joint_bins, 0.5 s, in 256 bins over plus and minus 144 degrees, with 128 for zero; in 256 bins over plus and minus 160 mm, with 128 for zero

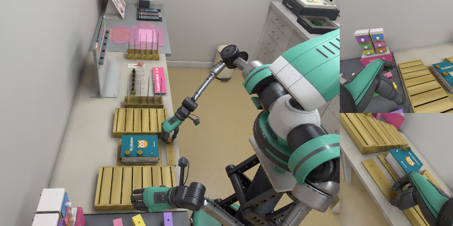R joints 56 85 -88 120 41 -29 42, 398 -300 -16, -1 0 -100, 95 32 0, 18, tips 15 27 125, 24 60 127, 6 61 126, -10 40 66, -21 39 60. L joints 31 24 -14 108 44 -78 37, 547 114 171, 1 -56 -83, -100 0 -1, 96, tips 15 12 123, 21 -106 124, 4 -106 125, -13 -107 122, -28 -104 102. Torso joints 299. Base. Camera 640 632 1001, -18 -73 -65, -98 16 9

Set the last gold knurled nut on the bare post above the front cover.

128 128 128 128 128 128 128 2 129 145 124 127 119 126 127 124 125 128 128 124 128 129 125 128 128 128 128 128 128 128 255 128 128 128 128 128 128 128 128 128 128 128 128 128 128 128 128 128 128 128
